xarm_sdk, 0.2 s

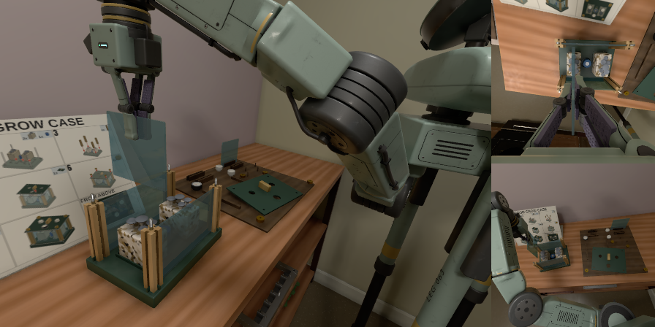R 690 281 299, -1 -1 -100, -8 -100 1, 3. Base. Camera 401 586 395, 27 -90 -34, -94 -32 11
arm.set_servo_cartesian([689.9, 280.7, 298.8, 179.6, 0.5, -4.7])
arm.set_gripper_position(21)
base.move(0.0, 0.0, 0.0)

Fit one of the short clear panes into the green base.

arm.set_servo_cartesian([694.8, 314.1, 286.6, 179.8, 0.2, -5.7])
arm.set_gripper_position(0)
base.move(-0.1, 0.1, 0.0)
